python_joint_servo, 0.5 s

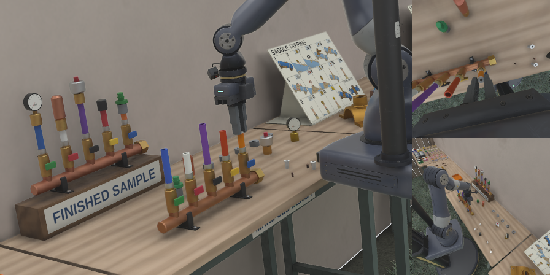R joints -46 25 103 0 52 31, 319 269 168, -1 0 -100, 25 -97 0, 15. Torso joints 507. Base. Camera -971 1297 562, 79 -57 -24, -60 -79 -13
arm.servo_j([-0.801, 0.443, 1.798, 0.003, 0.906, 0.549])
arm.gripper.move(0.015)
torso.move(0.507)
base.move(0.000, 0.000, 0.000)

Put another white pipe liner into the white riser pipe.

arm.servo_j([-0.802, 0.443, 1.798, 0.002, 0.907, 0.550])
arm.gripper.move(0.038)
